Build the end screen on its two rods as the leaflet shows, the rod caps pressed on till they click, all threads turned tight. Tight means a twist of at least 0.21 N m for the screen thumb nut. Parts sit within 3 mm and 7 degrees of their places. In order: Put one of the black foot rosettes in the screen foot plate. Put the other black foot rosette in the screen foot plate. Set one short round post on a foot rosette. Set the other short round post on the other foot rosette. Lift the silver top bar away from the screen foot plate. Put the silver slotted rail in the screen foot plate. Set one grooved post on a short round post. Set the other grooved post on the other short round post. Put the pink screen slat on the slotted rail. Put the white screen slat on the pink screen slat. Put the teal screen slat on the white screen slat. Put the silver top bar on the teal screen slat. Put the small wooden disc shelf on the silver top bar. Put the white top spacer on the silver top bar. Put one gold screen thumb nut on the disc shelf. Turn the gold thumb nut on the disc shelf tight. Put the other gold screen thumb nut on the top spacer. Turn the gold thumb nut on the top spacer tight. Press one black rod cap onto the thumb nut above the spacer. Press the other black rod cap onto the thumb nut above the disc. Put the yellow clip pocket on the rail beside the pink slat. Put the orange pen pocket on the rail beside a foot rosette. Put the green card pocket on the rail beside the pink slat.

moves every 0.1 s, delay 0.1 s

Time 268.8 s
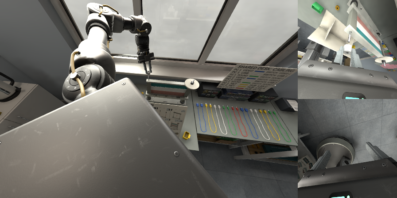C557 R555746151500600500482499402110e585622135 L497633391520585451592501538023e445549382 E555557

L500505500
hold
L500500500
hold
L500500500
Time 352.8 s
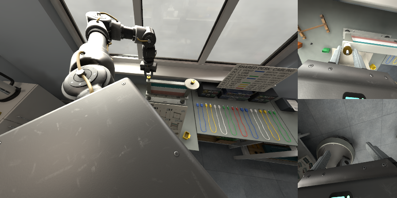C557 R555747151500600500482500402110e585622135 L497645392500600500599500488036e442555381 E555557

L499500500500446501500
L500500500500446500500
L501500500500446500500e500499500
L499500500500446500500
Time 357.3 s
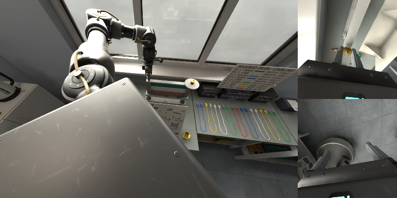C557 R555746151500600500482499402110e585622135 L497645392500600500477500403025e442553381 E555557

L498500500500554500500
L499500500500554500500e501495500
L499500500500554500500
L499500500500542500500
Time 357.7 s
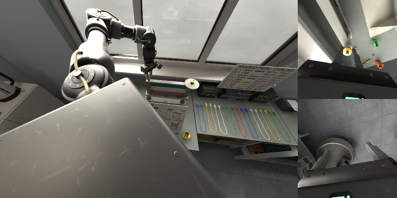C557 R555746152500600500482500402110e585622135 L497645392500600500421500439025e442553382 E555557

L499500500500521500500
hold
hold
L499500501500500500511
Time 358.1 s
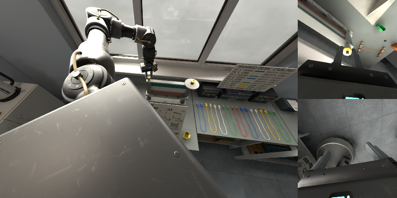C557 R555746151500600500482500402110e585622135 L497645392500600500404500473025e442552382 E555557

hold
hold
hold
L500500500500496500500
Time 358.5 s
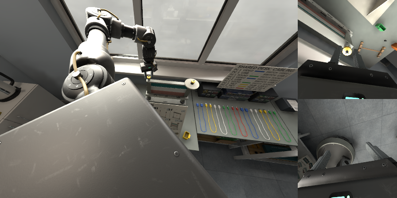C557 R555746152500600500482500402110e586622135 L497645392500600500404500474036e442552382 E555557

L500499499500478500500
L500499499500458501500
L500500500500448500500
L501500500500446500500
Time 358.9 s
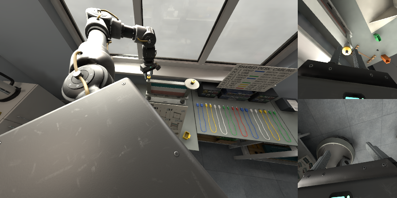C557 R555746152500600500482500402110e586622136 L497645392500600500422500437036e442553382 E555557

L500500500500446500500e500499500
L500500500500446500500
L500500500500446500500
L500500499500447500500
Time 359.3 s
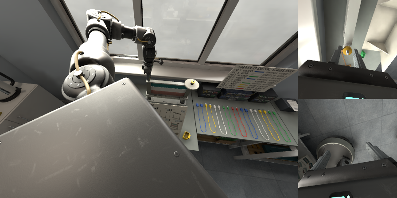C557 R555747151500600500482499402110e585622136 L497646392500600500489500401036e442554381 E555557

L500499500500446500500
L500500500500446500500
L500501500500446501500e501499500
L500500500500446501500
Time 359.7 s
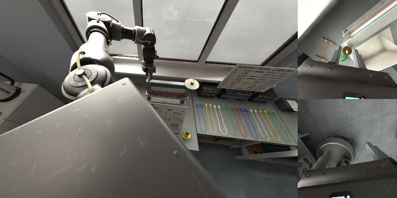C557 R555747152500600500482500402110e585622136 L497646392500600500563500422036e442555381 E555557

L501499500500447500500
L500499500500447500500
L499500500500446500500
L499500500500446500500
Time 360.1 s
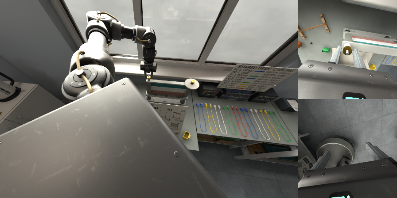C557 R555746152500600500482500402110e586622135 L497645392500600500599500489036e442555382 E555557

L500500500500447500500e500500501
L500500500500447501500
L501500500500446500500
L500500500500447500500
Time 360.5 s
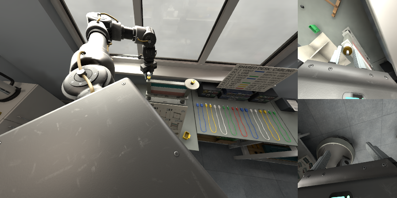C557 R555747152500600500482500402110e585622136 L497645392500600500578500562036e442556381 E555557

L500500500500446500500
L500500500500446501500e501499500
L500500500500446501500
L500499500500446500500
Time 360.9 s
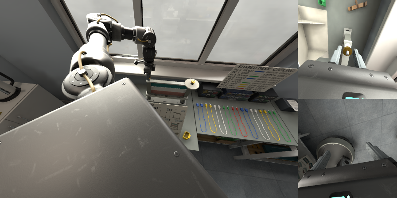C557 R555746151500600500482499402110e586622135 L497645392500600500512500599036e442556381 E555557

L500500499500446500500
L500500500500447500500
L500500500500446500500e501499501
L500500500500449500500
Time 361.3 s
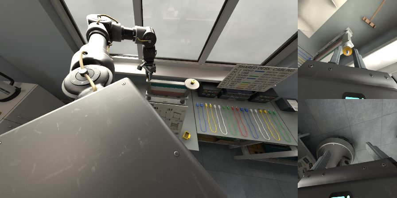C557 R555746151500600500482500402110e586622135 L497645392500600500438500578036e442557381 E555557

L500500500500468500500
L499500499500488500500
hold
L500500500500500500500
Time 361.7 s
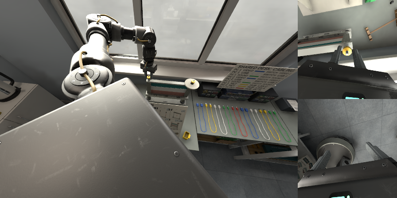C557 R555746152500600500482500402110e586622135 L497645392500600500413500549036e441557381 E555557

L501500500500500500464
hold
L500500500
hold
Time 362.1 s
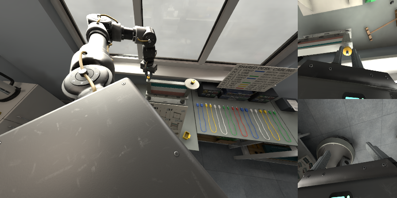C557 R555746151500600500482500402110e586622135 L497645392500600500413500549025e441557381 E555557

L500500500500504500500
L500500500500523500500
L500500500500544500500
L500500500500555500500
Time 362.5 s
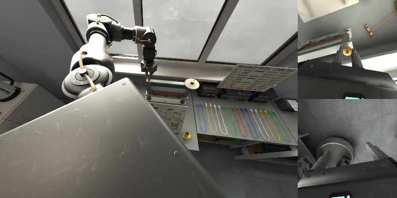C557 R555746151500600500482500402110e586622135 L497645392500600500433500574025e442557381 E555557

L500500500500558500500e500496500
L500500500500557500500
L500500500500557500500
L500500500500557500500
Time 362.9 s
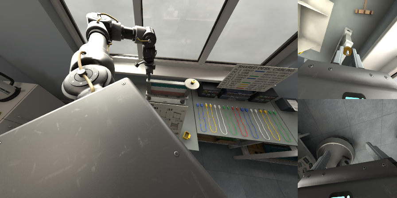C557 R555746152500600500482500402110e586622135 L497645392500600500500500600025e442556381 E555557

L500500499500557500500
L500500499500558500500e500496500
L500500499500558500500
L500500499500557500500
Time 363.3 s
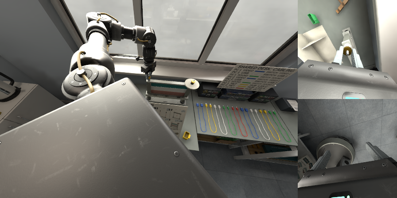C557 R555746151500600500482499402110e586622135 L497645392500600500574500568025e442556381 E555557

L500500499500558500500
L500500499500557500500
L500500499500558500500
L499500499500559500500e500496501
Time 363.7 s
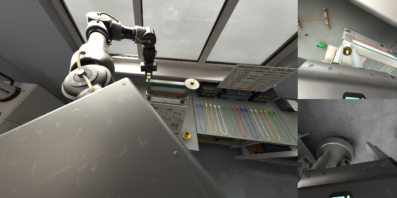C557 R555747151500600500482499402110e585622135 L497645392500600500600500492025e442556381 E555557

L499500499500554500500
L499500500500536500500
hold
hold
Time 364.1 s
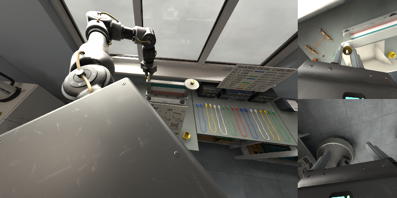C557 R555747152500600500482500402110e585622136 L497646392500600500576500436027e442555382 E555557

hold
L500500500500501500510
hold
hold
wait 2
